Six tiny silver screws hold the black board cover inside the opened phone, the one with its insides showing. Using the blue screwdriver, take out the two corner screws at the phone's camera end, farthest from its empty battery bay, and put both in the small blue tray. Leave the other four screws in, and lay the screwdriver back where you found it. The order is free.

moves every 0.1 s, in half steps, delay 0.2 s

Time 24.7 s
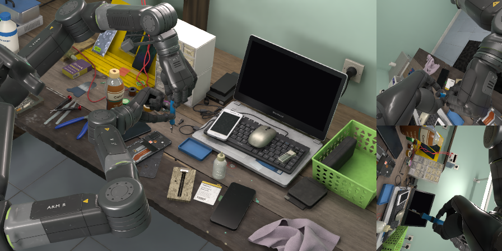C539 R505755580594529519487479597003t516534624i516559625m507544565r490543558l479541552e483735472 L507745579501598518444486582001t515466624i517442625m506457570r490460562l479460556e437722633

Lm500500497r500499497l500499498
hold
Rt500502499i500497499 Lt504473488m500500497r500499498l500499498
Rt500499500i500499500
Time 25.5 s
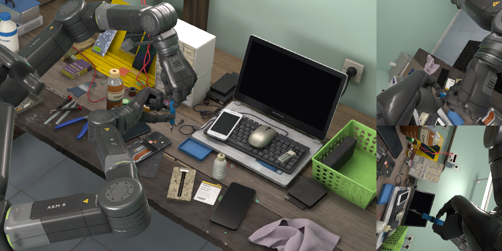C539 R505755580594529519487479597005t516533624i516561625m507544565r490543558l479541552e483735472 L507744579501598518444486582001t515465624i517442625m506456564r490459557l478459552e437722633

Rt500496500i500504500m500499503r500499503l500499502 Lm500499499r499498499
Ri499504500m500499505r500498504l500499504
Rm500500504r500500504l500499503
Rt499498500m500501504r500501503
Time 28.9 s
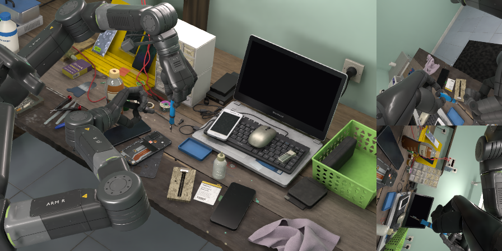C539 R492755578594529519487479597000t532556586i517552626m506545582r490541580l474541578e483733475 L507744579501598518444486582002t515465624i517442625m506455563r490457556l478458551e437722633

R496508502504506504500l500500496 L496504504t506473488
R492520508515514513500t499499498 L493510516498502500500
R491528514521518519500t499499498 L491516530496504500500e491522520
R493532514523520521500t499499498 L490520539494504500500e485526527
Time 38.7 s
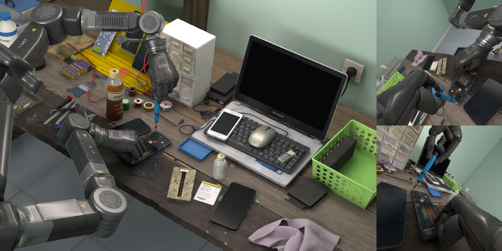C539 R482809595540591513590458512000t521544580i517548625m506544574r490540566l478538560e468782511 L496777625500600500459500591002t515465623i516442625m507455562r490457556l478458551e413738654

L498508498
L498506498
hold
hold
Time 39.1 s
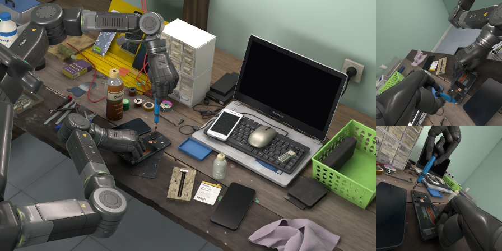C539 R482809595540591513590458512000t521544580i517548625m506544574r490540566l478538560e468782511 L496778625500600500459500591002t515465623i516442625m507455562r490457556l478458551e413738654

L498506498
L498508498
L498512500
L498514500
Ri500499499 L498516500
L498518500
hold
Ri499502501
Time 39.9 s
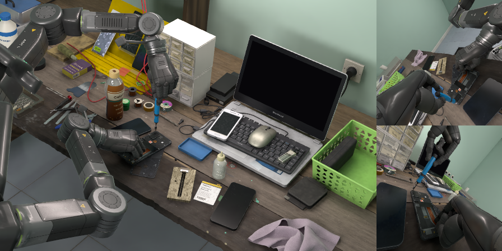C539 R482809595540591514590458512000t521544580i517548625m506544574r490540566l478538560e468782511 L496779625501600500459500591002t515465623i516442625m507455562r490457556l478458551e413739654

Ri500497499
Ri499501500
Ri500498499 L498518500500496502500
Ri500501500 L500518500500480502500
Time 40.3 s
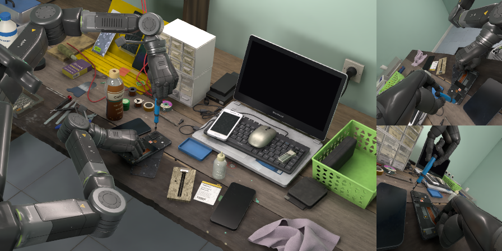C539 R482809595540591514590458512000t521544580i517549625m506543574r490540566l478538560e468782511 L496779625501600500459501591002t515465623i516442625m507455562r490457556l478458551e413739654

Ri501495498 L500518502502464502500
Ri500500499 L498516502502456502500
Ri500499500 L496516502500456500500
Ri501492497 L498516500500470500500t508475489
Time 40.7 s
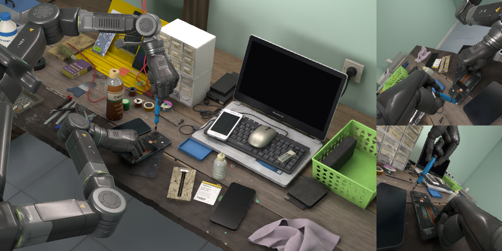C539 R482809595540591514590458512000t521544580i517549624m506544574r490540566l478538560e468782511 L496779625501600500447500585002t513465623i516442625m507455562r490457556l478458551e410739655

Ri502490497
Ri502490496 L498516500500498502500
Ri501493497 Lt510474490
Ri501492496
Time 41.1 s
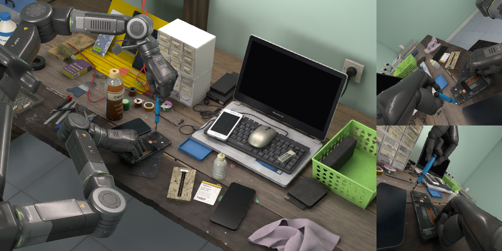C539 R482809595540590514590458512000t521544580i517547624m506543574r490540566l478538560e468782511 L497779625501600500431501572001t511465623i516443625m507455562r490457556l478458551e406739656

L496510500t511474489
Ri501493497 L496502500
L498496500
L498492498500506500500
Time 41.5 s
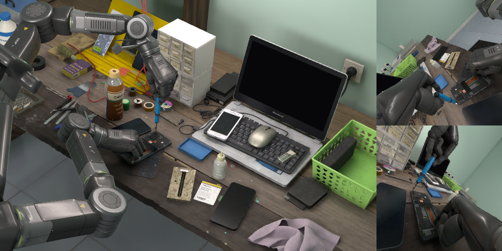C539 R483809595540591514590458512000t521544580i518541622m506543574r490540566l478538560e468782511 L496779625501600500431501572002t511466623i516443625m507455562r490457556l478458551e406739656

L496492496502538500500
L496494494502568500500
L498498494500552500500
Ri500498499 L498502496498520500500
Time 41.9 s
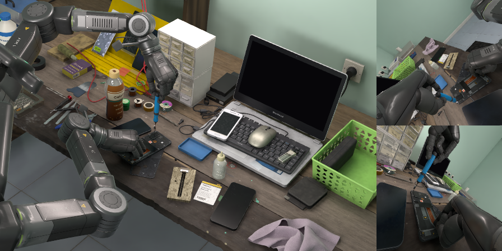C539 R483809595540591513590458512000t521544580i519539621m506543574r490540566l478538560e468782511 L496777626500600500439500579003t518466624i516443625m507455562r490457556l478458551e408738655

hold
Ri500499499 Lt502472488
Ri500500499
Ri500501500 L500500498
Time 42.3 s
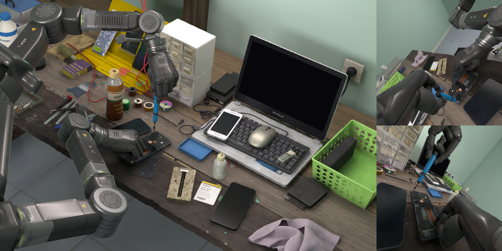C539 R483809595540591514590458512000t521544580i519539621m506543574r490540566l478538560e468782511 L496777625501600500460501591003t519466624i516443625m507455562r490457556l478458551e413737654

Ri500502501 L502502500t501474490i505525488
R498502498 L506502504t501475491i505524489
Ri500501501 L506504506t501476491
R500502498 L502502502502500500500t501477491
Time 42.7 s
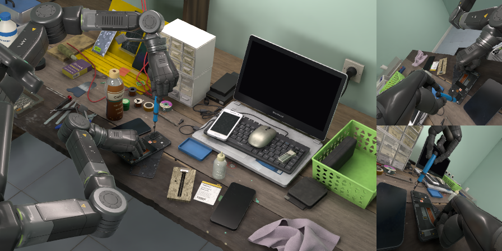C539 R483809595540591513590458512000t521544580i519540621m506543574r490540566l478538560e468782511 L496777625500600500459501591002t518466624i516443625m507455562r490457556l478458551e413737654

L500502498i504523490
hold
hold
Ri499501500
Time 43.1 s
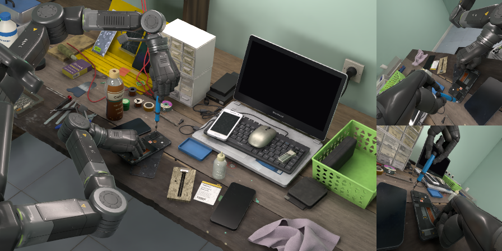C539 R482809595540591513590458512000t521544580i519540621m506543574r490540566l478538560e468782511 L497777626500600500459500591003t517466624i516442625m507455562r490457556l478458551e414737653

hold
R500504498i499502500
Lt505479492i502524489
hold
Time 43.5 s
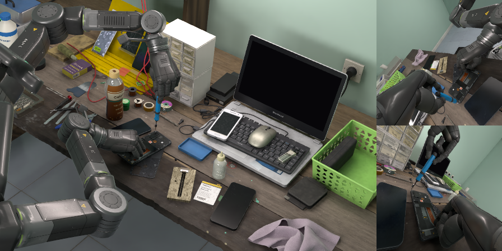C539 R483809595540591513590458512000t521544580i519541621m506543574r490540566l478538560e468782511 L497777626500600500459500591002t515465624i518442626m506455562r490457556l478458551e414737653

Ri499501501
hold
Ri499500500
Ri500498499
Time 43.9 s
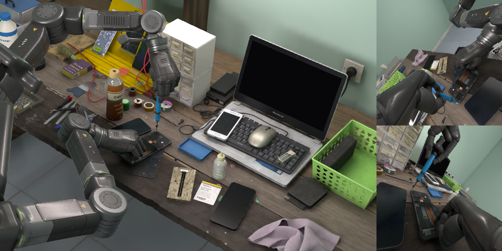C539 R483809595540591514590458512000t521544580i518542621m506543574r490540566l478538560e468782511 L497777626500600500459500591002t516466624i516442625m507455562r490457556l478458551e414737653

hold
R500502498 L496500496
Ri500498499 L494500494
R498500498i500498499 L494502496
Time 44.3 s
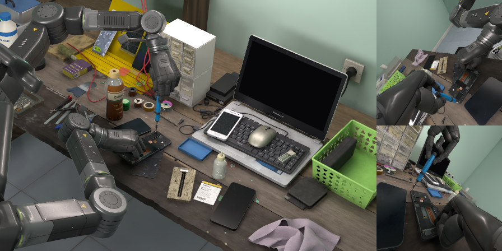C539 R483809595540591514590458512000t521544580i518541621m506543574r490540566l478538560e468782511 L497778626500600500459500591002t517466624i516442625m507455562r490457556l478458551e414737653

Ri500498499 L496504496
Ri500498499 L498506498
L498506498
Ri499502502 L498504498
